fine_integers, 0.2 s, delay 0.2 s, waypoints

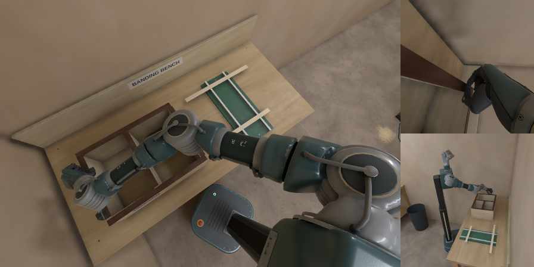R 669 82 943, 42 -50 -76, 76 65 -1, 0, tips 17 40 105, 20 50 106, 6 45 63, -10 43 56, -22 42 51. Base. Camera 275 -32 1645, 12 -30 -95, -88 -48 4
66941,8195,94254,10336,22433,-3998,0,1747,3956,10513,1972,4999,10585,615,4530,6264,-993,4335,5631,-2197,4176,5130,0,0,0

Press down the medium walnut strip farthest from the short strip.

70790,5739,93254,10402,22364,-4159,71,1816,4482,10348,2053,4630,10503,610,4537,6326,-1004,4269,5668,-2162,4180,5133,7,2,-1
